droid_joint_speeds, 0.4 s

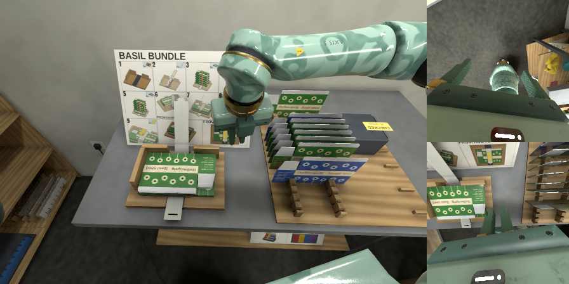R joints 100 40 -93 122 -133 110 52, 417 -153 184, 15 -6 -99, -11 -99 4, 13. L joints 66 8 78 95 60 141 70, 310 586 101, -6 -5 -100, 67 -74 0, 110. Torso joints 354. Base. Head -15 50. Camera 135 -20 536, 62 -17 -77, -26 -97 0

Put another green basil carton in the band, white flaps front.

[-0.07, 0.42, 0.18, -0.52, 0.15, 0.10, 0.37, 0.88, 0.00, 0.00, 0.00, 0.00, 0.00, 0.00, 0.00, 0.00, 0.000, 0.000, 0.000, 0.000, 0.00, 0.00]
